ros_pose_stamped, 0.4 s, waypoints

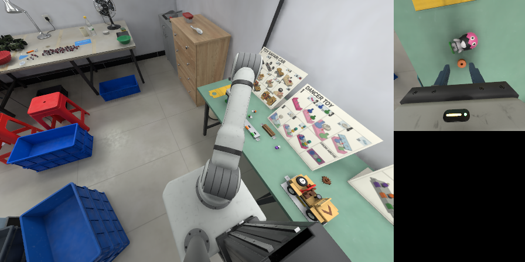R 558 -440 46, 1 -1 -100, -6 -100 0, 47. Base. Camera -12 120 757, 51 -24 -83, -42 -91 0
pose: {position: {x: 0.5577, y: -0.4402, z: 0.0463}, orientation: {x: 1.000, y: -0.029, z: 0.003, w: 0.003}}
gripper: {position: 0.0468}
base: {forward: 0.0000, left: 0.0000, turn_left: 0.000}

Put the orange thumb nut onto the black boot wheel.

pose: {position: {x: 0.5532, y: -0.4457, z: 0.0180}, orientation: {x: 1.000, y: -0.029, z: 0.003, w: 0.003}}
base: {forward: 0.0002, left: 0.0000, turn_left: 0.000}
